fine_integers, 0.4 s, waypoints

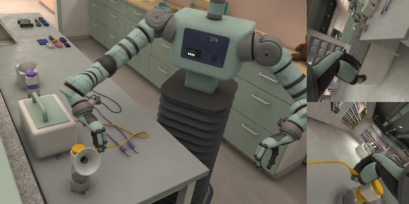R 616 -135 130, 14 27 -95, 41 86 31, 9, tips 12 28 104, 18 50 105, 3 49 105. L 432 340 150, 33 8 -94, -67 72 -17, 26, tips 13 -20 104, 18 -58 105, 3 -59 105. Base. Camera 1175 250 708, -80 -32 -51, -43 90 11
61555,-13514,13007,6768,29548,4611,884,1188,2789,10416,1764,4989,10520,305,4877,10504,43169,33984,15039,-10650,25894,-741,2562,1265,-2027,10436,1751,-5838,10512,348,-5861,10496,0,0,0

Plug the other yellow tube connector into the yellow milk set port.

61967,-13765,13047,6773,29537,4602,0,1288,4491,9815,1770,4189,10320,368,4070,10110,43159,33906,15046,-10756,25887,-911,2601,1245,-1962,10395,1746,-5809,10521,352,-5867,10476,22,1,6
